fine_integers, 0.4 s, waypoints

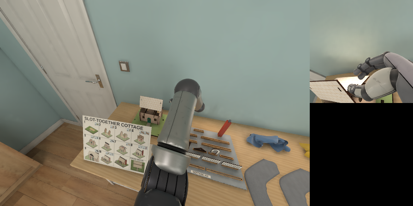R 115 -685 235, 98 7 -19, -1 -92 -39, 19, tips 13 23 105, 20 54 106, 6 55 106, -8 34 55. Base. Head -75 40. Camera 71 -85 715, 20 -74 -64, -96 -27 0
11480,-68498,23467,-21895,3654,-17701,1877,1280,2339,10454,1965,5441,10581,556,5509,10550,-825,3365,5514,0,0,0,-13008,6983

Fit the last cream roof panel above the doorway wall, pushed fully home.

15674,-67582,20615,-20834,3966,-19537,1860,1287,2321,10419,1967,5434,10582,553,5543,10549,-825,3409,5468,-3,-1,0,-12989,6986
